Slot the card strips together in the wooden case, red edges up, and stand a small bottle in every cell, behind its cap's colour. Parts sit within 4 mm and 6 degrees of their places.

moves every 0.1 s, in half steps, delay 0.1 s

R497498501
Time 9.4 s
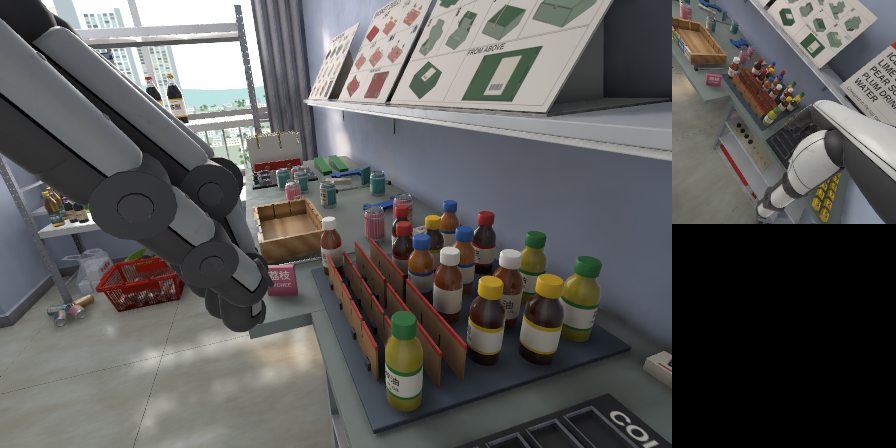C523 R464528275500600500578500563136t521485675i530648677m506649678r482650673l460647646e356452306

B505499500
B517497500
B533495500
B545493500
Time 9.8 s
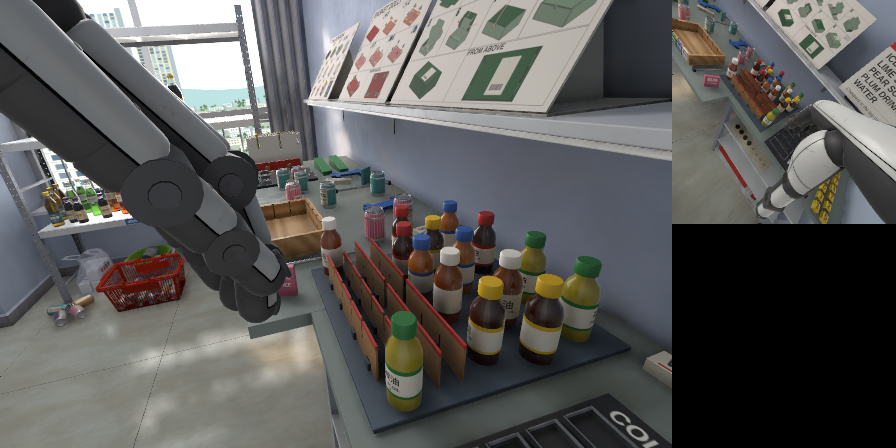C523 R470528278500600501578499563136t521484675i530648677m506649678r482650673l460647646e362452309

B550491500
B549491500
B541493500
B526496500
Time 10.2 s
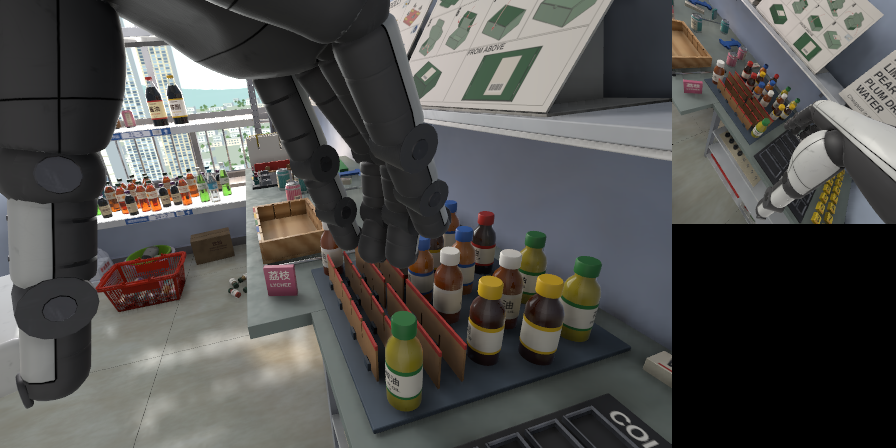C523 R489529289499600500578500563136t521484675i530648677m506649678r482650673l460647646e380452319

B510499500
hold
hold
R501500503
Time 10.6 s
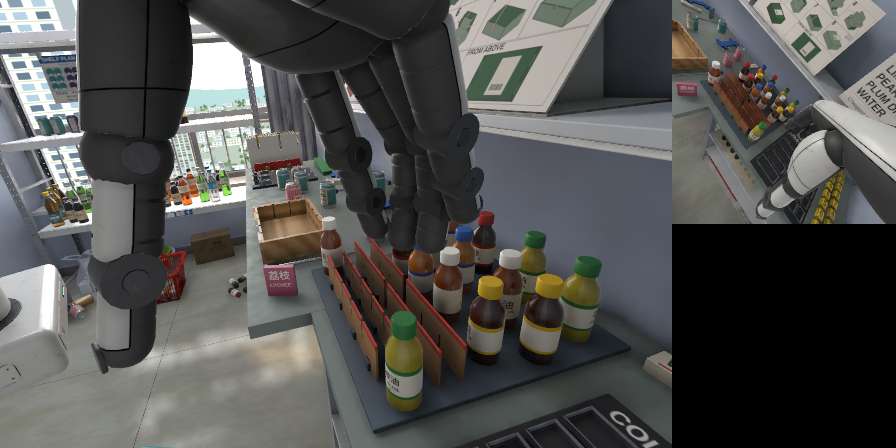C523 R490528290500600500578500563136t521484675i530648677m506649678r482650673l460647646e382452321

hold
hold
hold
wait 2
Re500506500
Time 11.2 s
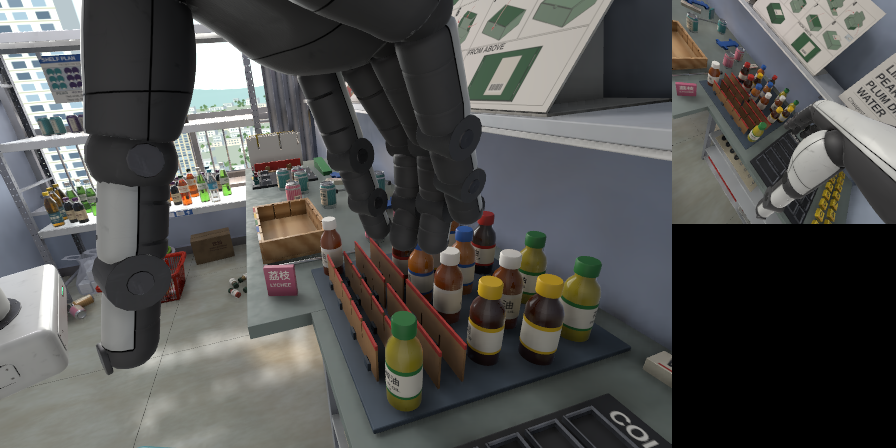C523 R491528290500600500578500563136t521484675i530648677m506649678r482650673l460647646e382452321

hold
Re499516502
Re499520502
Re499524502
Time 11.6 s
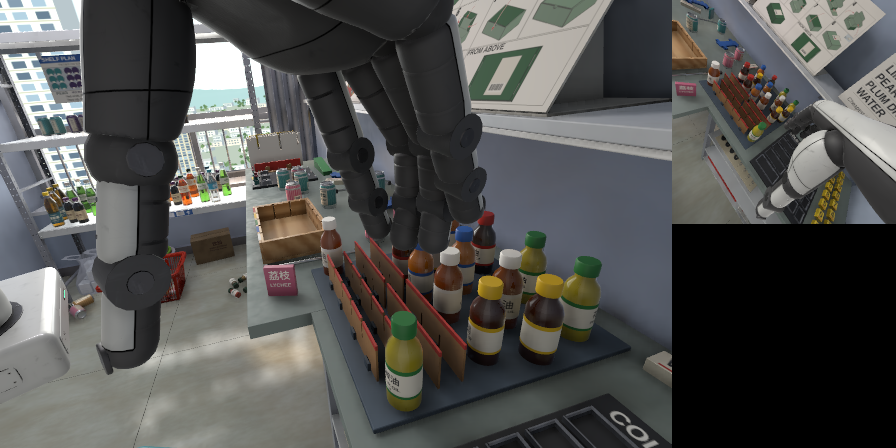C523 R491529290500600500578500563136t521484675i530648677m506649678r482650673l460647646e382455321

R499494502e499524502
Re500528500
Re500532500
Re500536500
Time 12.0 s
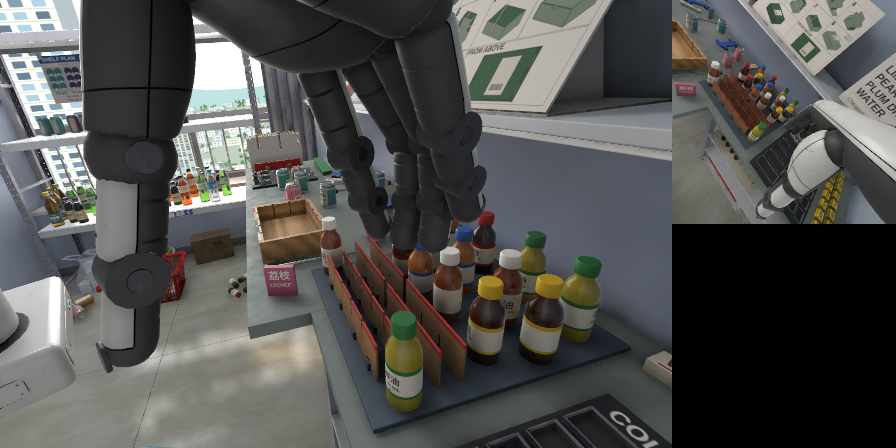C523 R491528290500600500578500563136t521484675i530648677m506649678r482650673l460647646e382461321

Re500538500
Re501540498
Re503542499
R497498503e503542497
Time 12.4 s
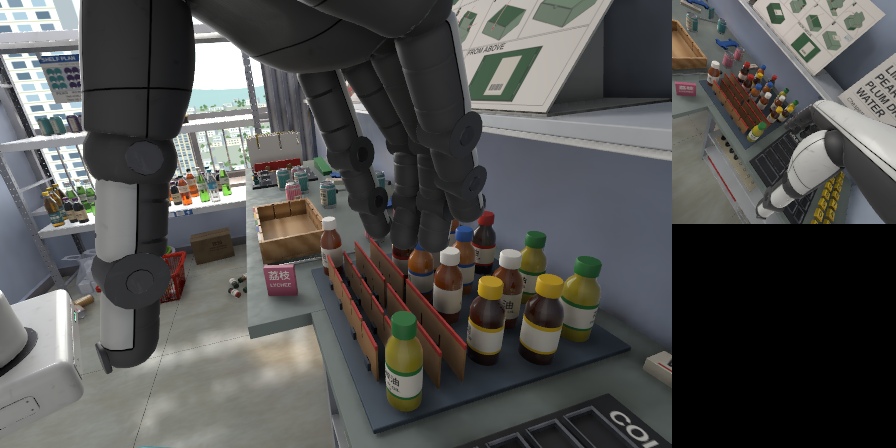C523 R491528290500600500578500563136t521484675i530648677m506649678r482650673l460647646e382470321

Re503542497
Re506544496
Re506546496
Re509546495
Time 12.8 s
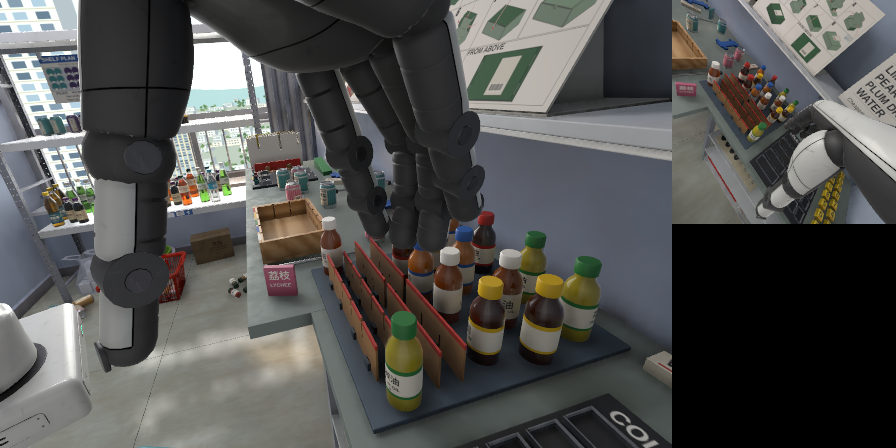C523 R491528290500600500578500563136t521484675i530648677m506649678r482650673l460647646e382479320

Re509546495
Re509546493
Re511548494
Re512548492
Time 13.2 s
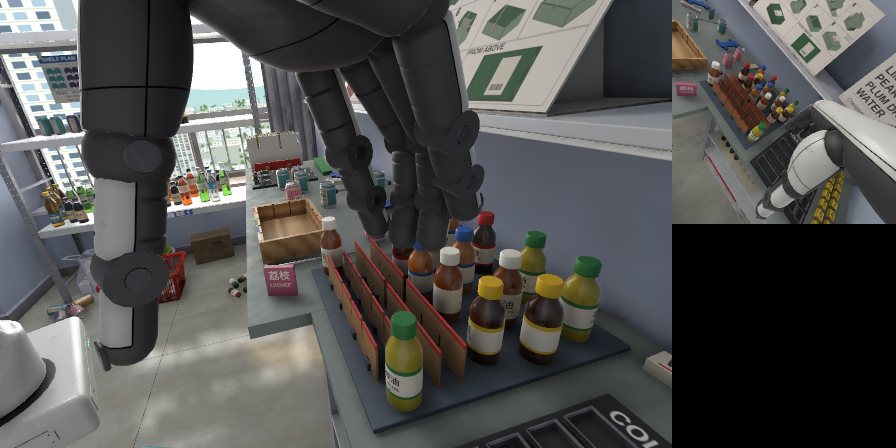C523 R491528290500600500578500563136t521484675i530648677m506649678r482650673l460647646e384489319

Re512550492
Re515552491
Re517554490
Re518554488
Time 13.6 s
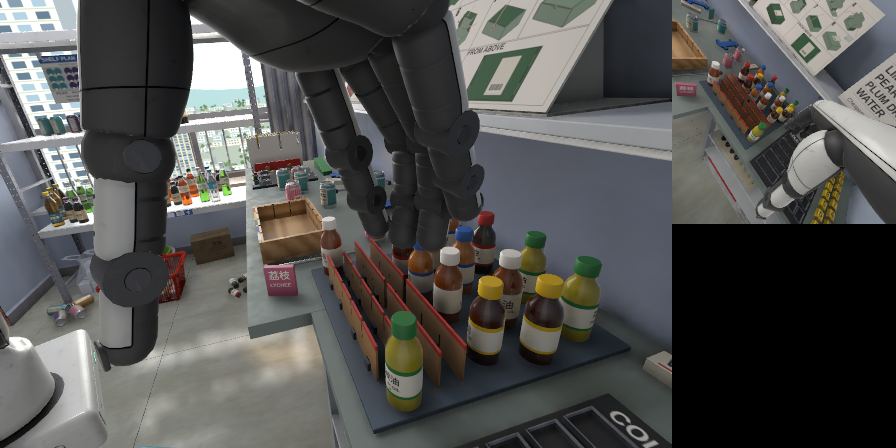C523 R491528290500600500578500563136t521484675i530648677m506649678r482650673l460647646e387500317

R499500502e520552489
Re518546488
Re515538489
R497500501e515532491
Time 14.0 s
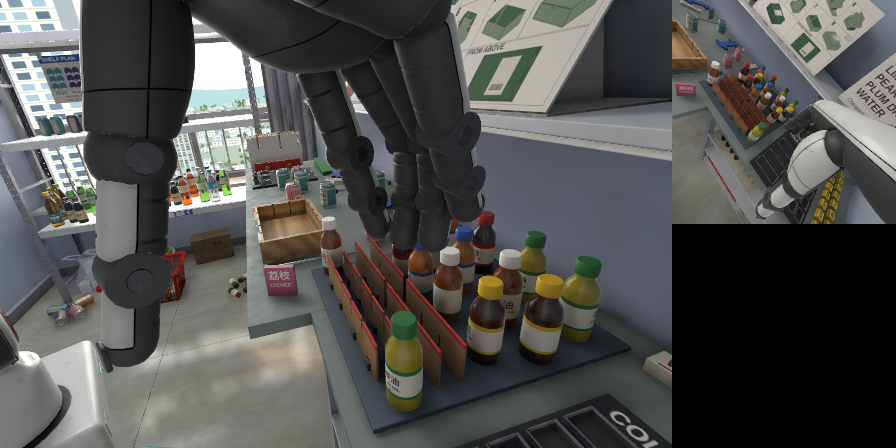C523 R491528290500600500578500563136t521484675i530648677m506649678r482650673l460647646e391510315

Re512526492
Re509520495
hold
R497500503e503508497
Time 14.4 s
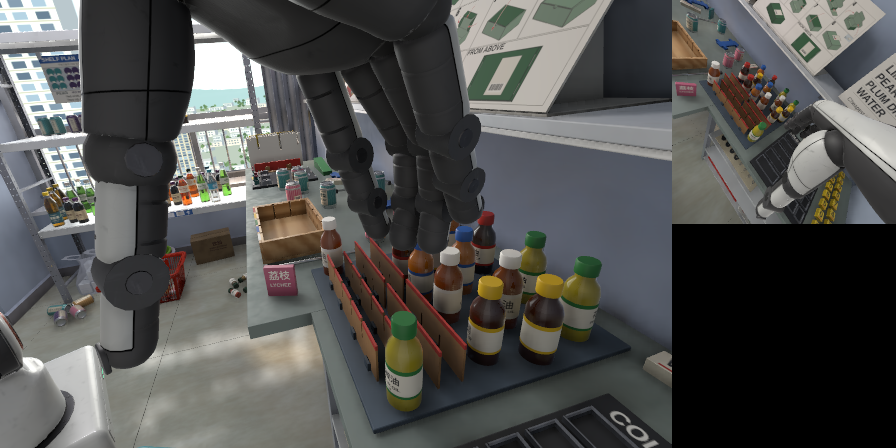C523 R491528290500600500578500563136t521484675i530648677m506649678r482650673l460647646e393514314

hold
R499500502
hold
hold
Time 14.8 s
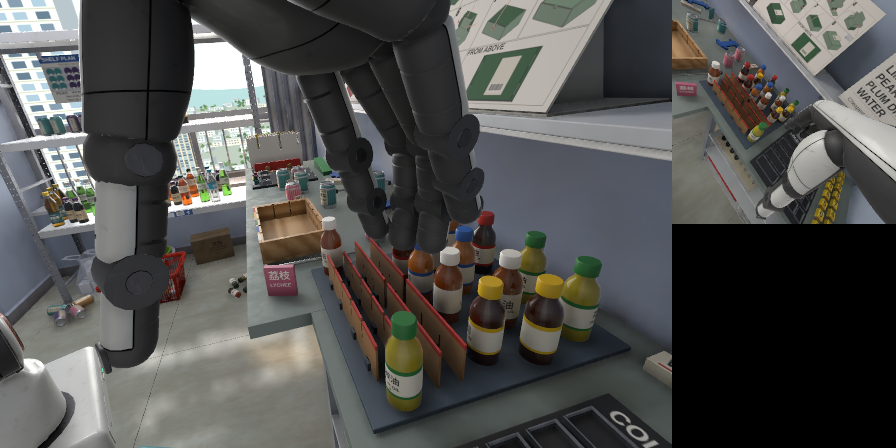C523 R491528290500600500578500563136t521484675i530648677m506649678r482650673l460647646e393515313

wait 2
Ri501500500r500489502l500498501
Ri502500500m502500500r500447494l502472509
Ri503500500m503500500r502413457l508428497
Rr504429429l510415458
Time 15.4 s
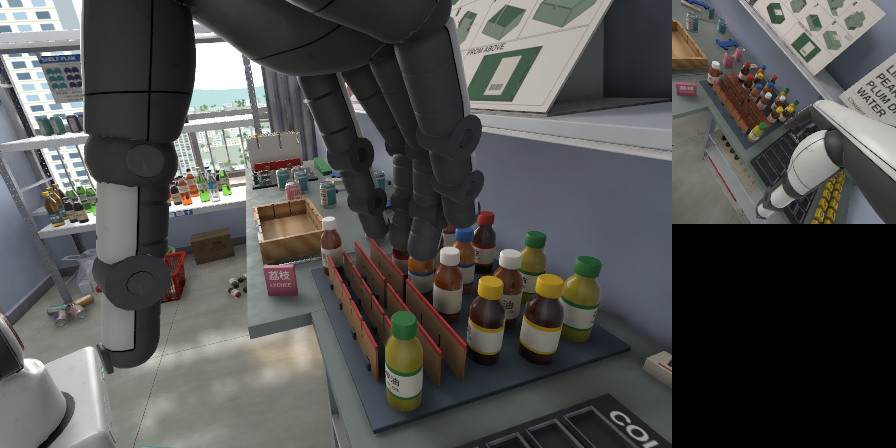C523 R491528290500600500578500563136t521485675i531648677m507649678r482608671l462626654e393515313

Rr502470434l506447433
Rr501496468l502485452
Rl500501479
Rr500500497l501501494
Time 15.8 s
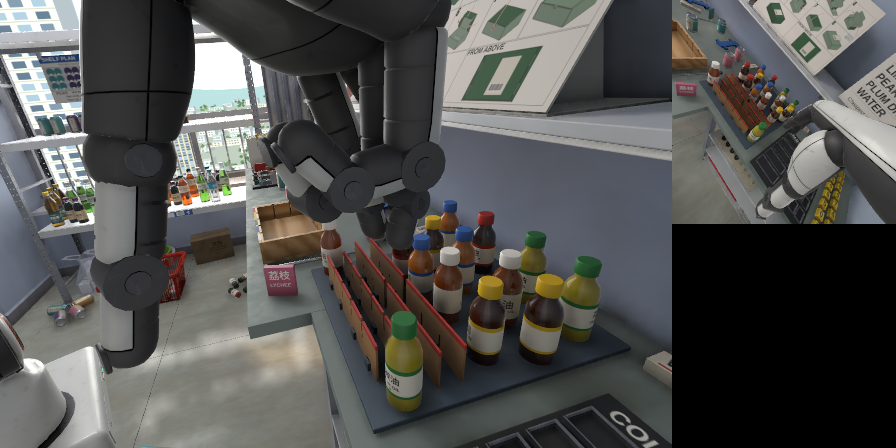C523 R491528290500600500578500563136t521484675i533648677m509649678r485557596l469554590e393515313

R497502507t500505501i501492501m500494500l501501496
R499506517t500511501i501486501m500489500
R500510526t500512501i500487500m500488500
R500514530t500513500i500489500m500488500l500500499
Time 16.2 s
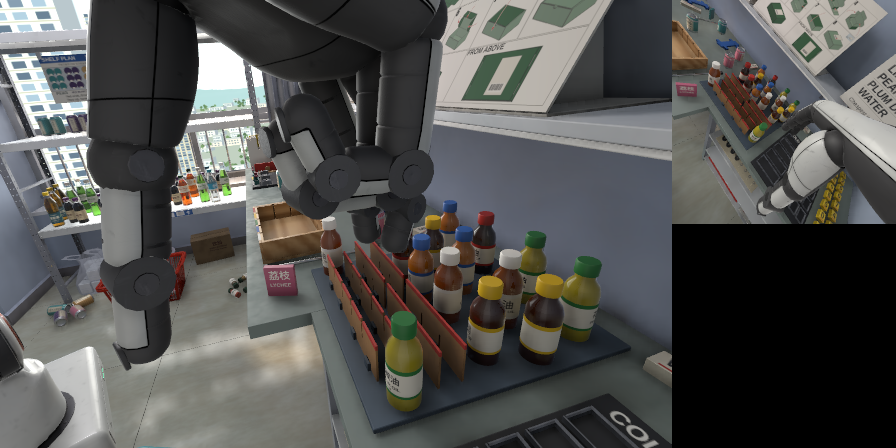C523 R491530292500600500578500563124t522493677i534636678m508640678r485557594l470555585e391513316

R501518535500502500500t500512500i500488500m500488500
R503522545501502498500t500512500i500488500m500488500
R504524549502504496500t500513500i500489500m501488500
R503524551502506496500t500512500i500488500m501488500
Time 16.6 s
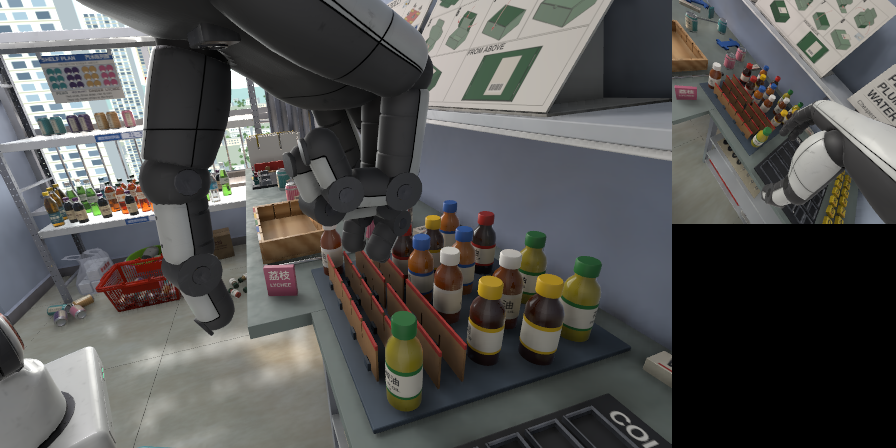C523 R492534300500600501578500562093t522509677i534621678m508625678r485557594l469555585e384508323

R500524552500508494500t500510500i500488500m500488500
R502526553500510494500t500510500i500488500m500488500
R502526553503512493500t500510500i500488500m500488500
R502526553503512493500t500509500i500488500m500488500
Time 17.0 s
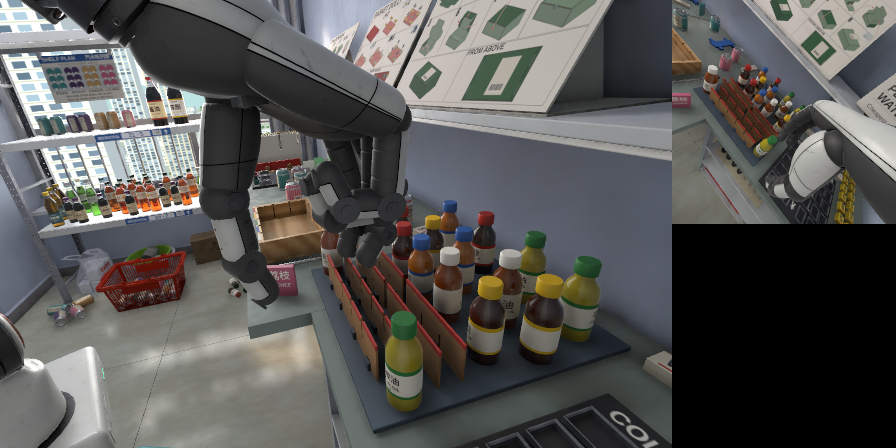C523 R493541312502600501582497557063t522523677i534605678m509609678r485557594l469555585e375503330

R500524552503514493500t500509500i500488500m500488500
R502526553504514491500t500510500i500487500m500488500
R502528553504514491500t500510500i500488500m500488500
R501526550503516493500t500511500i500494500m500489500
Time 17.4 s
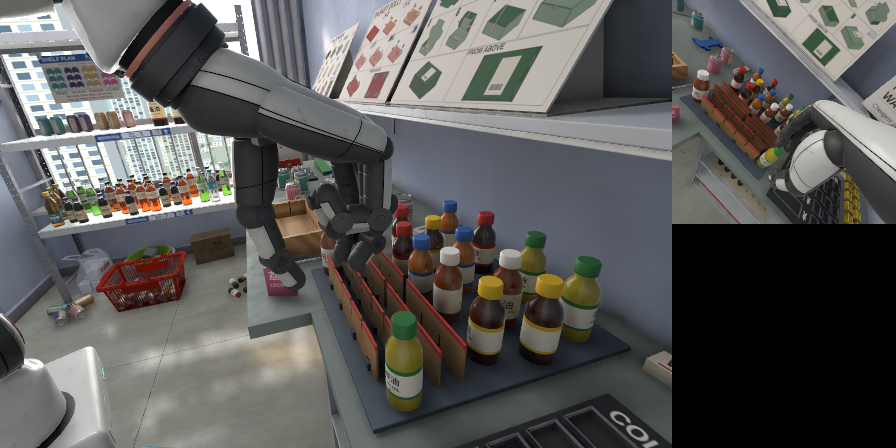C523 R494547323508600504587492548034t522535677i534589678m509593678r485557594l469555585e365500336

R502526553503516493500t500511500i500497500m500494500
R502526553502514490500t500500499i500498500m500499500
R502528553502514490500t500506498i499495498m500496498r500500498l501500499
R502528553503514493500t500502500i500500499m500499500r501500500l501500500
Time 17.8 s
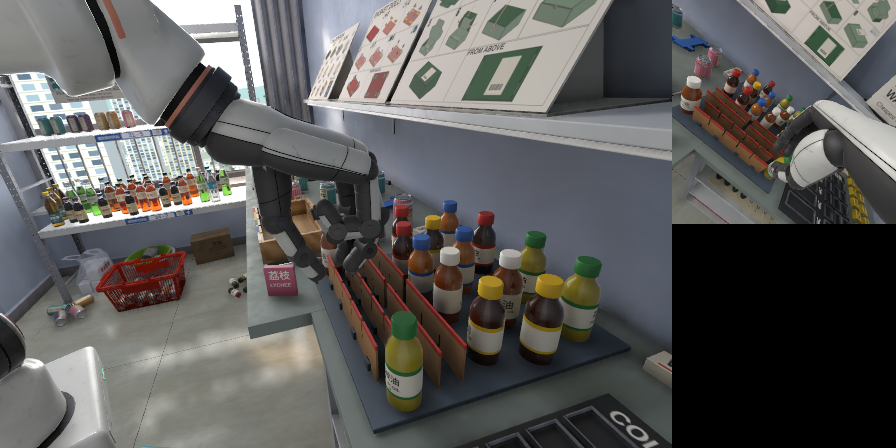C523 R495553334513599504592486537019t522543676i534583678m509585678r485557594l469555585e357499340

R502528553503512493500i500501500r500500501
R504526554503510493500t500502501r500500501
R502526553502508494500t500503499i500499500m500498499
R503528551502508496500t501511497i499495499m499495498r500501496l500501497
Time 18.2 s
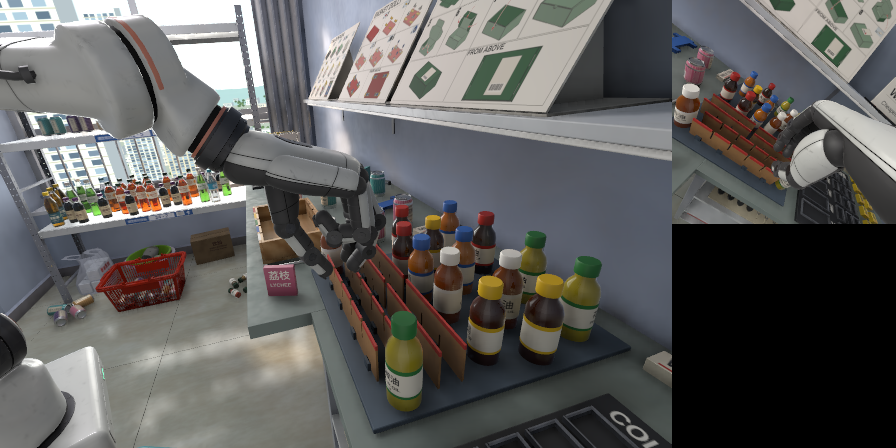C523 R496559346518598505594481528014t522548677i534583678m509584678r486557594l470555585e352499342

R504528549502506496500t500501500i500501500m500501500r500501500l501500500
R504524547m500502501r500500501l500500501
R503522540
R501520533
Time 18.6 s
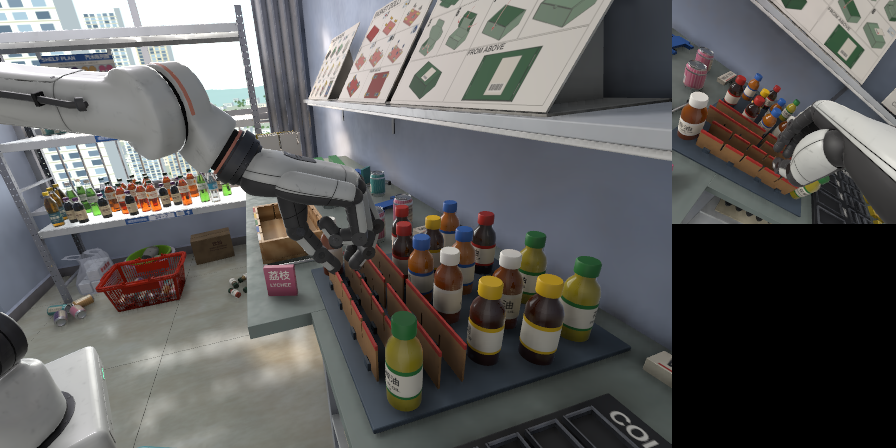C523 R497565356520598505595480525011t522550676i533583678m509583678r486557594l470556585e352499342

R501518524
R501514520
R501510513
R500504506
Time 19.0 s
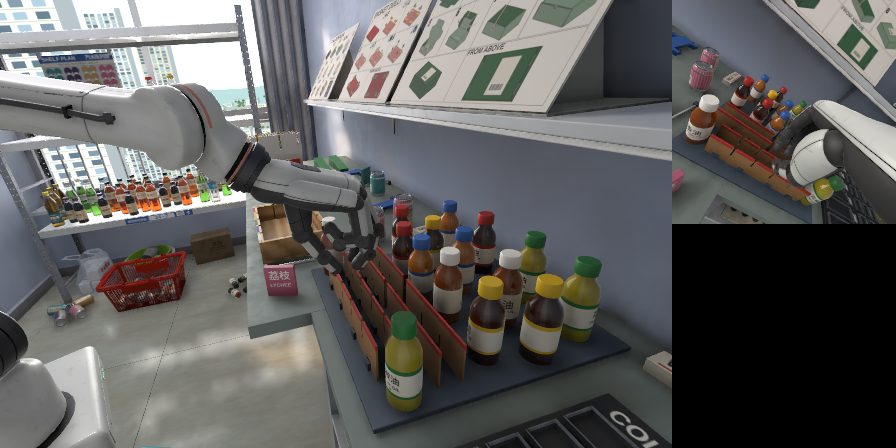C523 R497569362520598505595480525012t522550676i534584678m509583678r486557594l469556585e352499342

hold
hold
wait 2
R498498499
hold
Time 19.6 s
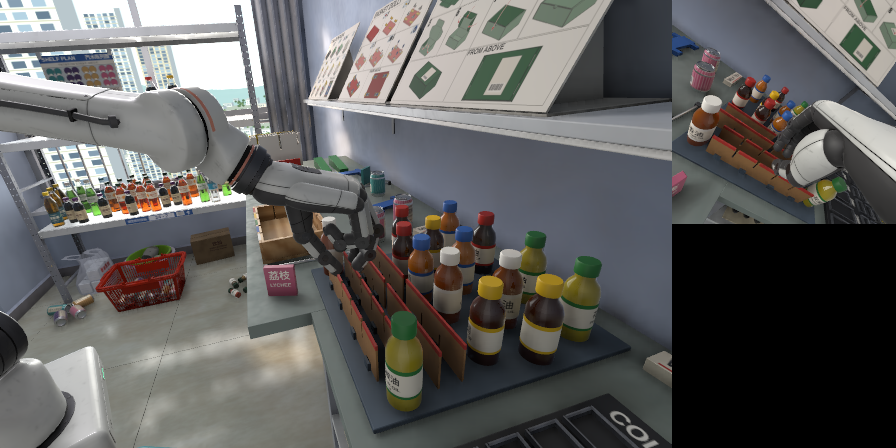C523 R497569362520598505595479525012t522550676i534584678m509583678r486557594l469556585e352499342

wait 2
R497514497501500498500
R495530496
R495540496501500498500
R496540498501500498500
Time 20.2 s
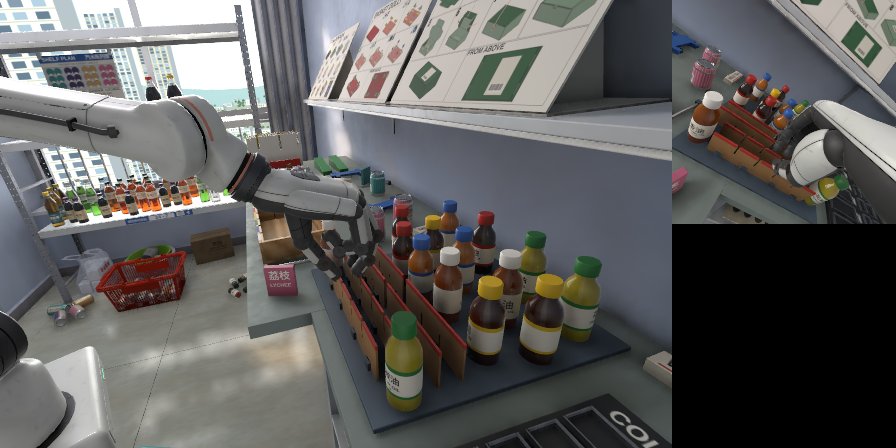C523 R497574361521598506594479525012t522550676i534584678m509583678r486557594l469556585e352499342

R498536499
R498528499
R498524499
R498520499
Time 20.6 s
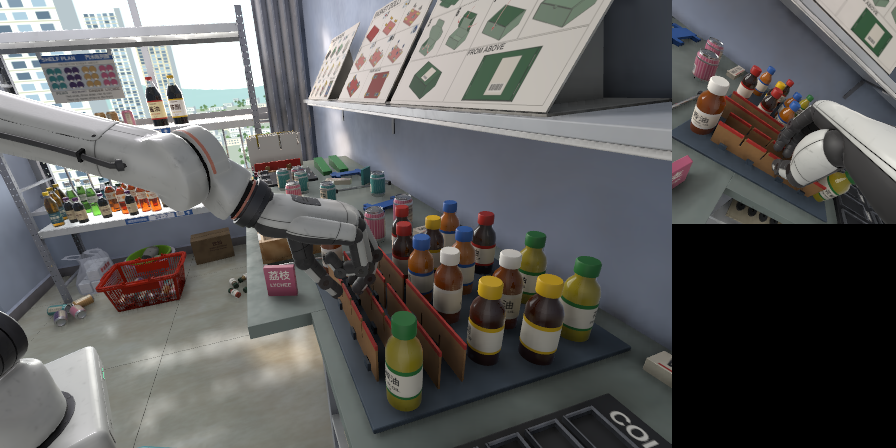C523 R497581361521598506594478525012t522550676i534584678m509583678r486557594l469556585e354499342

R500512500
hold
hold
hold
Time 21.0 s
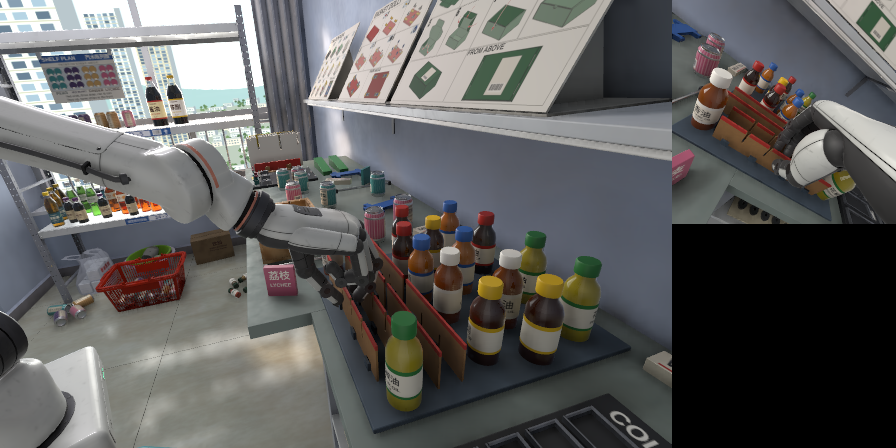C523 R497583361521598506594478525012t522550676i534584678m509583678r486557594l469556585e354499342

hold
Rt500502500i500498500m500497500
Rt500504500i500496500m500495500
Rm500495500
Rt499503500i500496500m500495500
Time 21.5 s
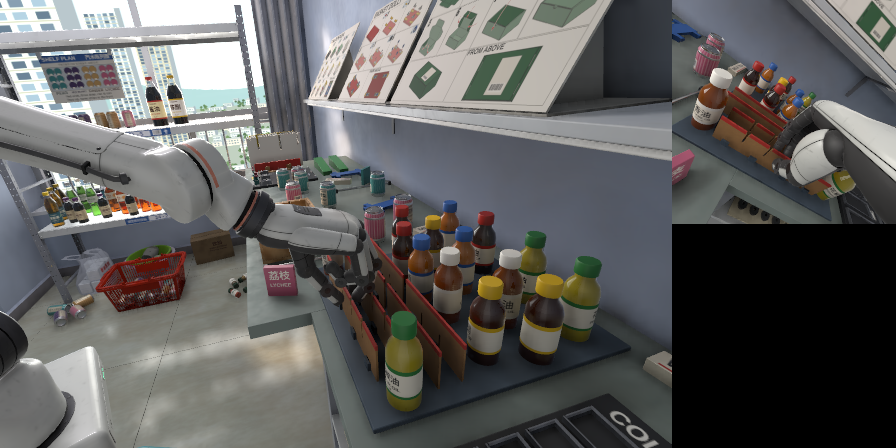C523 R497583361521598506594478525007t522552676i534581678m509580678r486557594l469556585e354499342

Rt499503500i500496500m500495500
Rt500503500i500496500m500496500
Rt500499500i500495500m500500499
Rt500504498i500499499m500497498
